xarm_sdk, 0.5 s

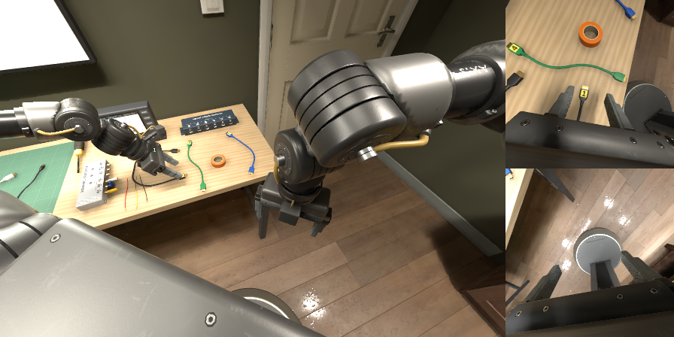R 315 24 931, 0 0 -100, 0 -100 0, 110. L 423 432 813, 36 -35 -86, -69 -72 0, 56. Camera 122 29 1315, 61 23 -76, 36 -93 0
right.set_servo_cartesian([315.2, 24.0, 931.1, 180.0, 0.0, 0.0])
right.set_gripper_position(850)
left.set_servo_cartesian([423.4, 432.4, 813.2, 179.8, -30.4, -43.6])
left.set_gripper_position(435)

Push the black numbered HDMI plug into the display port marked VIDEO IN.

right.set_servo_cartesian([315.5, 23.4, 931.0, 180.0, 0.0, -0.1])
left.set_servo_cartesian([422.9, 431.5, 810.8, 180.1, -31.1, -44.7])
